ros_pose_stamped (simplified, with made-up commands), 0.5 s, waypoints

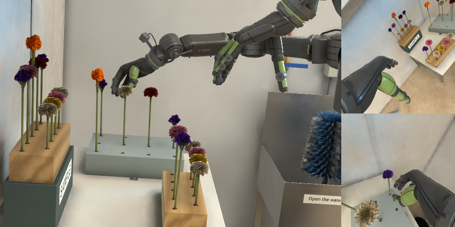R 675 -446 213, 43 29 -86, 55 -83 -1, 18, tips 15 30 125, 24 63 126, 6 63 125, -10 40 66, -21 39 59. L 532 335 427, 0 0 -100, -87 50 0, 96, tips 15 12 123, 21 -106 124, 4 -106 125, -13 -107 122, -28 -104 102. Base. Camera 906 1318 631, -22 -94 -26, -98 20 8
right_pose: {position: {x: 0.6751, y: -0.4463, z: 0.2133}, orientation: {x: -0.923, y: -0.276, z: -0.255, w: 0.080}}
right_gripper: {position: 0.0183}
right_thumb: {thumb_x: 0.0148, thumb_y: 0.0301, thumb_z: 0.1247}
right_index: {index_x: 0.0238, index_y: 0.0635, index_z: 0.1258}
right_middle: {middle_x: 0.0061, middle_y: 0.0634, middle_z: 0.1249}
right_ring: {ring_x: -0.0104, ring_y: 0.0404, ring_z: 0.0659}
right_little: {little_x: -0.0215, little_y: 0.0390, little_z: 0.0592}
left_pose: {position: {x: 0.5320, y: 0.3345, z: 0.4268}, orientation: {x: -0.502, y: 0.865, z: 0.000, w: 0.000}}
left_gripper: {position: 0.0960}
left_thumb: {thumb_x: 0.0151, thumb_y: 0.0120, thumb_z: 0.1231}
left_index: {index_x: 0.0211, index_y: -0.1056, index_z: 0.1242}
left_middle: {middle_x: 0.0040, middle_y: -0.1062, middle_z: 0.1253}
left_ring: {ring_x: -0.0125, ring_y: -0.1069, ring_z: 0.1215}
left_little: {little_x: -0.0281, little_y: -0.1044, little_z: 0.1022}
base: {forward: 0.0000, left: 0.0000, turn_left: 0.000}

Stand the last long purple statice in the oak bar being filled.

right_pose: {position: {x: 0.6919, y: -0.4674, z: 0.1885}, orientation: {x: -0.929, y: -0.258, z: -0.255, w: 0.072}}
right_thumb: {thumb_x: 0.0147, thumb_y: 0.0302, thumb_z: 0.1247}
right_index: {index_x: 0.0238, index_y: 0.0634, index_z: 0.1259}
right_middle: {middle_x: 0.0061, middle_y: 0.0635, middle_z: 0.1248}
right_ring: {ring_x: -0.0105, ring_y: 0.0405, ring_z: 0.0661}
right_little: {little_x: -0.0211, little_y: 0.0390, little_z: 0.0589}
left_pose: {position: {x: 0.5318, y: 0.3351, z: 0.4267}, orientation: {x: -0.502, y: 0.865, z: 0.000, w: 0.000}}
base: {forward: 0.0003, left: 0.0002, turn_left: 0.000}
